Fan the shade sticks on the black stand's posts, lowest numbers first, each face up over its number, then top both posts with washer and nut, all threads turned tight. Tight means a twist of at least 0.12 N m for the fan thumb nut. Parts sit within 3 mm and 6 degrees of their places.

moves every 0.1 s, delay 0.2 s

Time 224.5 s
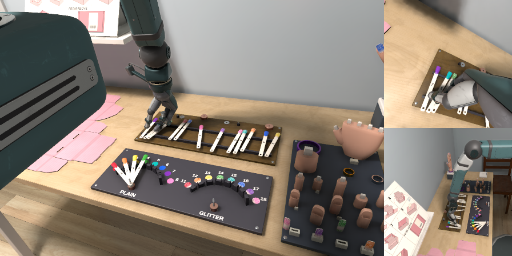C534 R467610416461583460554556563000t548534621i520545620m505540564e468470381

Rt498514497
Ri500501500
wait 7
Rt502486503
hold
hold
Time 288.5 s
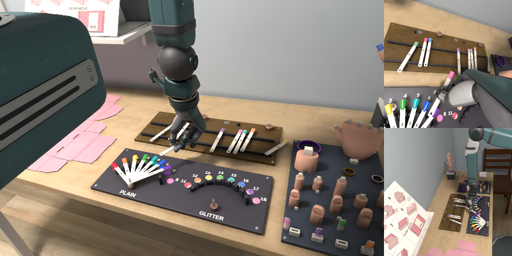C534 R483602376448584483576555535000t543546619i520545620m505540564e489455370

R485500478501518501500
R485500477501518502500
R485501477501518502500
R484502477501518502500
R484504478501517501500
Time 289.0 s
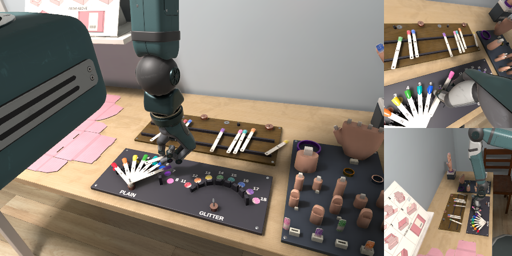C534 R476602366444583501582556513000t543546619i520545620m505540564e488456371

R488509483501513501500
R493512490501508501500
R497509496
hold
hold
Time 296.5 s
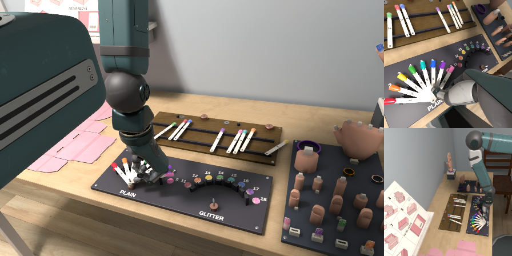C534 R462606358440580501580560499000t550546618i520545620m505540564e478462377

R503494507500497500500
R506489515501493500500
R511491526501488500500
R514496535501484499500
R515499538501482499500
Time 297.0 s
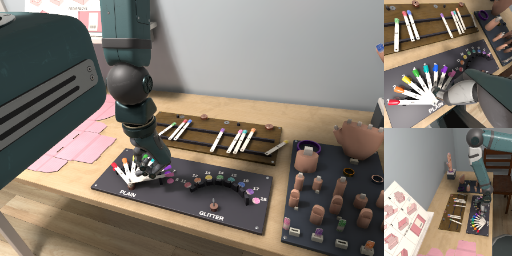C534 R464603364440580496580560507000t550545618i520545620m505540564e478457376

R515499538501481499500
R514500537501482499500
R514500536502482499500
R514500536502482499500
R514500536501482499500
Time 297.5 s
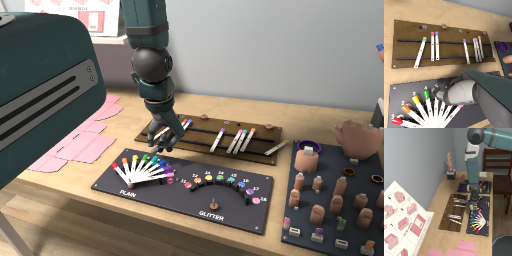C534 R472603383446581478574558533000t550545618i520545620m505540564e479455375

R514500536501482499500
R513500536502482499500
R513500535502482499500
R513501533501483499500
R512507530501484499500
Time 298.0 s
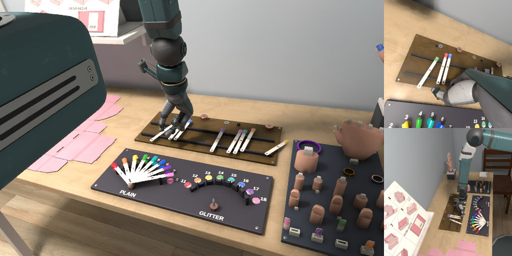C534 R480603401457583464560556557000t550545618i520545620m505540564e479459376

R509515525501487499500
R505518515501492499500
R502517506
R500510501
R500504500
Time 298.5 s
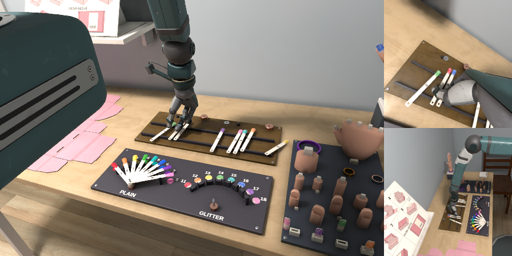C534 R484610411466583457549555568000t550545618i520545620m505540564e479469378

hold
hold
Rt498490504
Rt499488504
hold
hold
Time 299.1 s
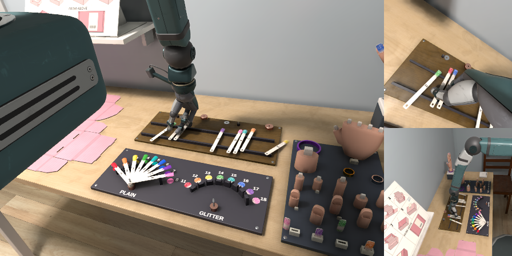C534 R484610411466584457549555568000t549536621i520545620m505540564e479470378

hold
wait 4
R501500506506500498500
R502499512512500496500
R503499514514500495500
R502499514514500495500
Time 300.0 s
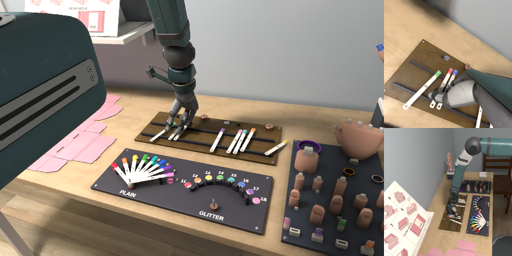C534 R485610414468588464551548572000t549533622i520545620m505540564e479469378

R502500513514500496500
R502500512512500496500
R501503507507500498500
R501506503503500499500
R502505500
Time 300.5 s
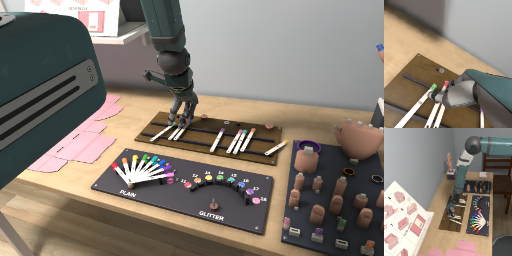C534 R486611420474595483553529580000t549533622i520545620m505540564e479469378

R503502498
R504501496i500502502
R504501496i501504502
R505501497500500500500i501505503
R505500497i501506503
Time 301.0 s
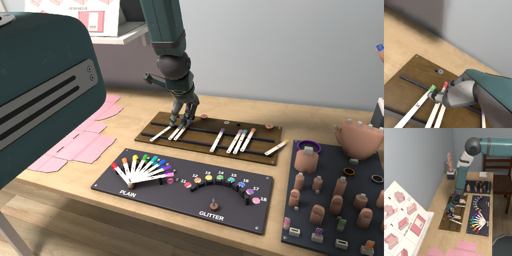C534 R487612420475596484554527580000t549533622i520544619m505540564e479470378

R503497498500500500500i500501500
R501495499499500500500i499499499
R498496496494500502500i499497498
R495498491489499504500
R493499489486498505500
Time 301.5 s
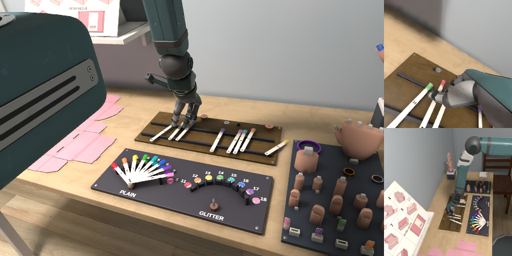C534 R488611418474595481553530579000t549533622i520546620m505540564e480469378

R493500489486498505500
R493501489486499505500
R494501490488499504500
R496500494493499502500
R498499498497499501500
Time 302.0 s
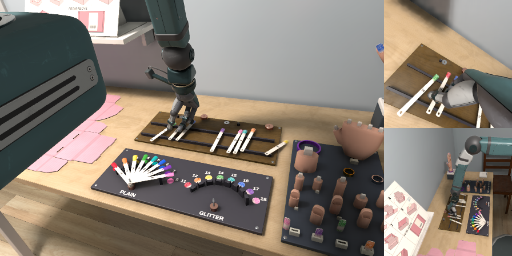C534 R484611412468585459548552570000t549533622i520545619m505540564e479470378

hold
hold
Rt498514496
hold
Rt498511497
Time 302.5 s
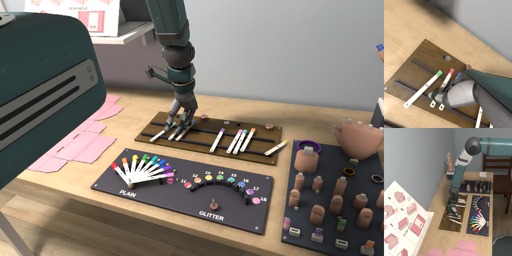C534 R484610411467584456547555569000t549534622i520545619m505540564e479470378

hold
hold
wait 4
R500501500
R500503500
R499506500
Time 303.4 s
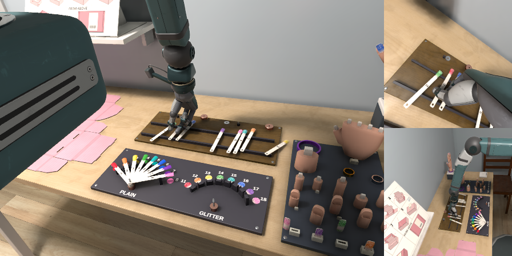C534 R484610411467584456547554569000t547547618i520545619m505540564e479470378

R499508500
R499506501
R499503502
R499502501
R500503500
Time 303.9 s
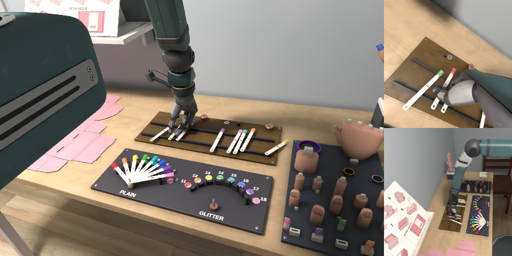C534 R483613412467584456547554569000t547547618i520545619m505540564e479473379

hold
hold
hold
R500500499t497500500
hold
Rt497501500
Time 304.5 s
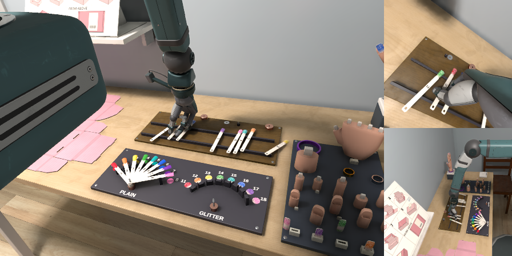C534 R483614412467584456547554569000t547547618i520545619m505540564e479473379

Rt497502500
Rt497503500
Rt497503499i500499500
hold
Rt498502500
hold
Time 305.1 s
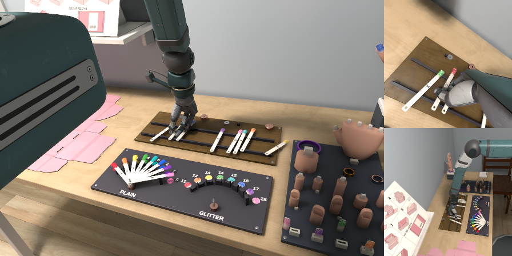C534 R483614411467584456547554569000t543548618i520545620m505540564e479473379

hold
R500498500
R500496500
R500495500
R500494500
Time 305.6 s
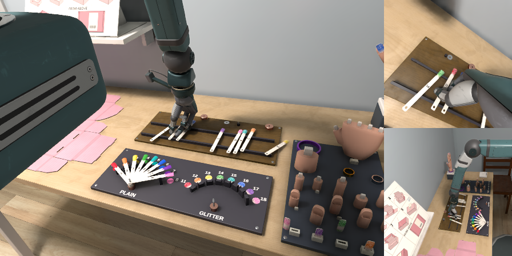C534 R483613411467584456547554569000t543548618i520545620m505540564e479473379

R500493500
R500493500
R500496500
hold
hold
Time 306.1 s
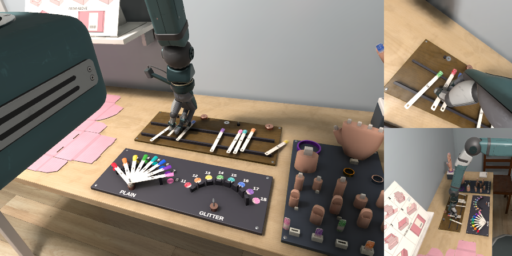C534 R483610411467584456547554569000t543548618i520545619m505540564e479470379

R501488497500499500500
R503477493499496500500
R506478484499490500500
R508488474498484500500
R509496469497481500500
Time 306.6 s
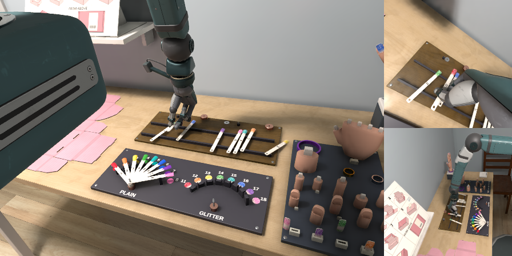C534 R485603407472584453541555573000t543548618i520545619m505540564e479463377

R510499468497481500500
R510500468497481500500
R510500467497481500500
R510500467498481500500
R510500467498481501500
